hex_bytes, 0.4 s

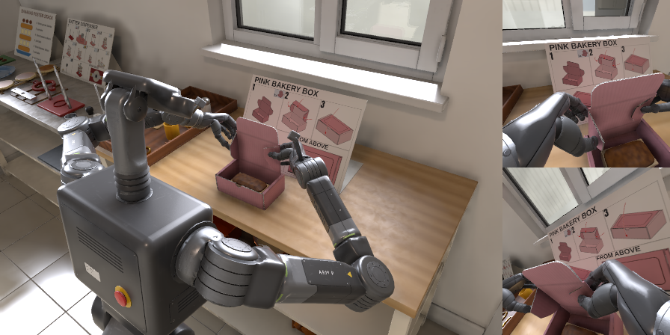R 27 689 996, -75 40 54, 58 0 81, 1, tips 16 36 123, 21 52 125, 4 52 124, -13 54 120, -27 51 108. L -100 688 1071, 52 81 -27, -55 7 -83, 39, tips 15 -19 125, 21 -73 125, 4 -73 125, -12 -74 121, -27 -76 110. Base. Camera 826, -4 60 80, 100 6 0

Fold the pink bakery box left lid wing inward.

800800800800800800FF57F07F48008008008008008008008008008007F27FB80385C80A8147248717F798F800800800800800800800800800800800800800800800800800800
